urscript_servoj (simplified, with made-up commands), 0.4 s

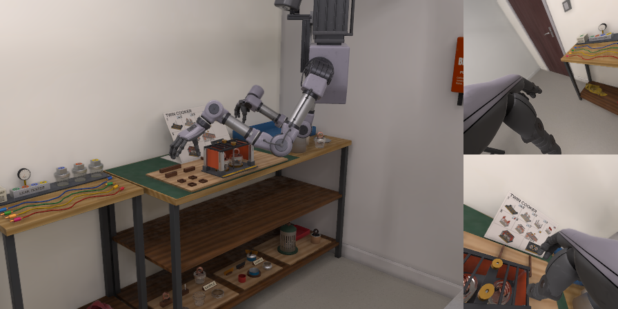R joints 6 0 116 -40 -87 44, 461 -384 313, 14 -20 -97, 56 -79 25, 60, tips 15 9 124, 24 84 125, 5 84 125, -11 40 66, -27 38 60. L joints 22 19 100 0 -84 34, 578 428 327, 12 -3 -99, -83 -55 -9, 96, tips 15 12 123, 26 -105 124, 5 -106 125, -16 -106 122, -40 -102 103. Torso joints 769. Base. Camera 76 2350 897, 15 -95 -28, -99 -16 0
right: servoj([0.0975, -0.0026, 2.0216, -0.6961, -1.5102, 0.7710])
right: rq_move(96)
right: set_thumb([0.015, 0.009, 0.124])
right: set_index([0.024, 0.084, 0.125])
right: set_middle([0.005, 0.084, 0.125])
right: set_ring([-0.011, 0.040, 0.066])
right: set_little([-0.027, 0.038, 0.060])
left: servoj([0.3800, 0.3375, 1.7476, 0.0080, -1.4658, 0.5960])
left: rq_move(0)
left: set_thumb([0.015, 0.012, 0.123])
left: set_index([0.026, -0.105, 0.124])
left: set_middle([0.005, -0.106, 0.125])
left: set_ring([-0.016, -0.106, 0.122])
left: set_little([-0.040, -0.102, 0.103])
set_torso([0.769])
set_base([0.000, 0.000, 0.0000])

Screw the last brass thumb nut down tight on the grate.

right: servoj([0.0959, 0.0017, 2.0262, -0.6970, -1.5096, 0.7708])
right: set_middle([0.005, 0.085, 0.125])
right: set_ring([-0.012, 0.041, 0.065])
right: set_little([-0.027, 0.038, 0.059])
left: servoj([0.3800, 0.3369, 1.7476, 0.0071, -1.4656, 0.5958])
set_base([0.000, 0.000, -0.0001])
